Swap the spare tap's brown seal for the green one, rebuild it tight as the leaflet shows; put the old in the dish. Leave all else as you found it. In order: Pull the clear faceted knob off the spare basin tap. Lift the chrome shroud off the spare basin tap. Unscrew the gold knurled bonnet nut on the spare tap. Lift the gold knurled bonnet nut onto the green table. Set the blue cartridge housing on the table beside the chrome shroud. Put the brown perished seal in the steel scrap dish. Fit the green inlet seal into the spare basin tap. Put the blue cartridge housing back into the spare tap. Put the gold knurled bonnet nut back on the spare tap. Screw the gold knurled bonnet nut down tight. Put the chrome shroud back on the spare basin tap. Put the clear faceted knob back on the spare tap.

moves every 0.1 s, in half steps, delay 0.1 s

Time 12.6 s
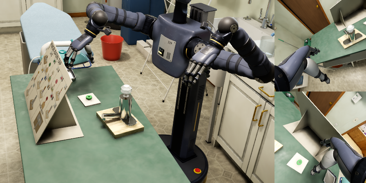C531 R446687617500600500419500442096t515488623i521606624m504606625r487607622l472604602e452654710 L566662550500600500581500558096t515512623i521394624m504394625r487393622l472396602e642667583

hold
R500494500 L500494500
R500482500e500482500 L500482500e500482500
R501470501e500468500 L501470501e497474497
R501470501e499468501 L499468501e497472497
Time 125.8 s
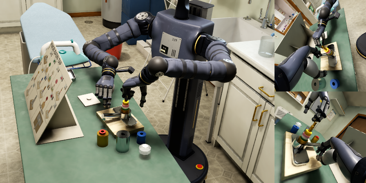C531 R480719582496586450493450414000t515538624i524555625m506551625r490541566l479539560e448705700 L512699553500600500575500434056t515489625i524418626m507418625r490459566l478461559e596664570

Rt500504500 L537580431499524499500e472534501
Rt500504500 L524588454499510499500e486540500
Rt500503499i499499499m500498499l500500499 L513576477e493532499
Rt500507498i499497499m500496498r500500497l500500497 L507554493
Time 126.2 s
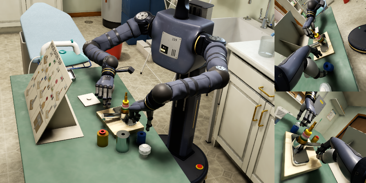C531 R480719582496586450493450414000t515541624i524551625m506551626r490541566l479539560e448705700 L518717541500600501567500426056t515489625i524418626m507418625r490459566l478461559e591672570

Rt500504499m500497499l501500497 L500526500
Ri500498500r500500497 L499506501
Rt500503499r500500497l500501498
hold
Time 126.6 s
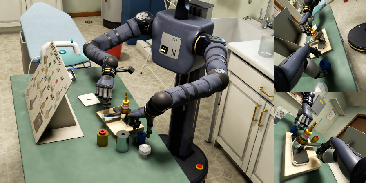C531 R480719583496586450493450414000t515541624i524551625m507550626r490540562l479540556e448705700 L518720542500600500567500426056t515489625i524418626m507418625r490459566l478461559e592673570

Ri499498499r500501498
hold
Rt500504499
L500502500t500496500i500505500m500505500
L500512500
L500520500t500496500i500505500m500505500
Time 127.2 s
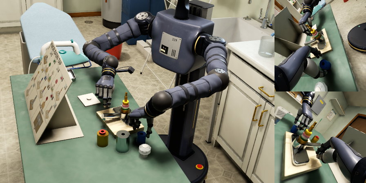C531 R480719583496586450493450414000t515541624i524551625m507550626r490541561l478540555e448705700 L518721541500600500567500426050t515486625i524422626m507421625r490459566l478461559e592674570

L500524500t500496500i500506500m500505500
L500520500t500496500i500505500m500505500
L500514500t500496500i500506500m500505500
L500508500t500495500i500506500m500505500
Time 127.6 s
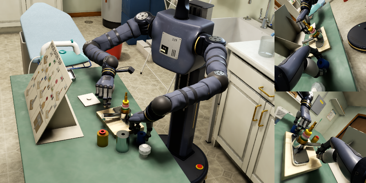C531 R480719582496586450493450414000t515541624i524551625m507550626r490541561l478540555e448705700 L518725541500600500567500426041t515483625i524427626m507426625r490459566l478461559e592676570

L500504500t500495500i500506500m500505500
L500502500t500494500i500506500m500505500
Lt500499500i500501500m500505500
Lt500498499i500502499m500501499
